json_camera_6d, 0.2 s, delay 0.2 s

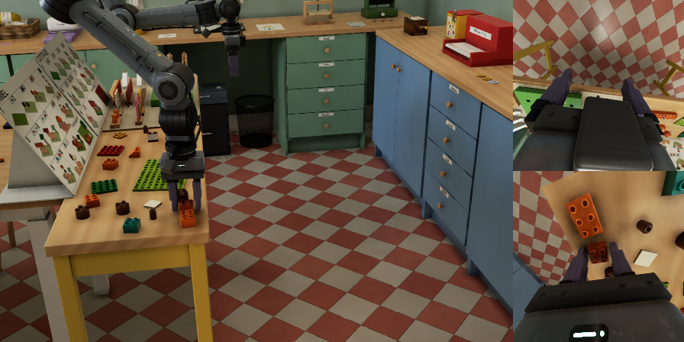R -161 76 1370, 4 92 40, -100 4 1, 42. L -79 -349 2046, 4 92 40, 9 40 -91, 94. Base. Camera 1389, -4 -92 -40
{"right": {"position": [-0.161, 0.076, 1.370], "rotation": [0.011, 0.398, -0.917, -0.999, 0.042, 0.006], "gripper": 0.042}, "left": {"position": [-0.079, -0.349, 2.046], "rotation": [0.995, -0.072, 0.065, 0.088, 0.396, -0.914], "gripper": 0.094}, "base": [0.000, 0.000, 0.000]}

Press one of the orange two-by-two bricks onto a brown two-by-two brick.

{"right": {"position": [-0.161, 0.076, 1.370], "rotation": [0.012, 0.399, -0.917, -0.999, 0.041, 0.005], "gripper": 0.022}, "left": {"position": [-0.079, -0.349, 2.046], "rotation": [0.995, -0.072, 0.065, 0.088, 0.395, -0.914], "gripper": 0.094}, "base": [0.000, 0.000, 0.000]}
